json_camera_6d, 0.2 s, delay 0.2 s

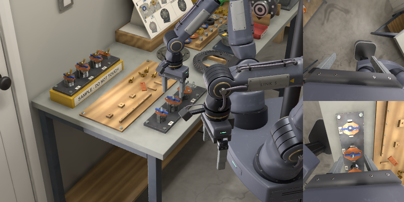R 85 -37 1985, 1 81 58, -84 -30 44, 64. L 169 134 1368, 2 82 58, -21 -56 80, 110. Base. Camera 1210, -1 -82 -58
{"right": {"position": [0.085, -0.037, 1.985], "rotation": [-0.535, 0.495, -0.684, -0.845, -0.301, 0.442], "gripper": 0.064}, "left": {"position": [0.169, 0.134, 1.368], "rotation": [-0.977, 0.138, -0.166, -0.215, -0.561, 0.799], "gripper": 0.110}, "base": [0.000, 0.000, 0.000]}

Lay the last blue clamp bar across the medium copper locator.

{"right": {"position": [0.077, -0.091, 2.034], "rotation": [-0.542, 0.493, -0.680, -0.840, -0.305, 0.448], "gripper": 0.061}, "left": {"position": [0.169, 0.134, 1.368], "rotation": [-0.977, 0.137, -0.166, -0.215, -0.561, 0.799], "gripper": 0.110}, "base": [0.000, 0.000, 0.000]}
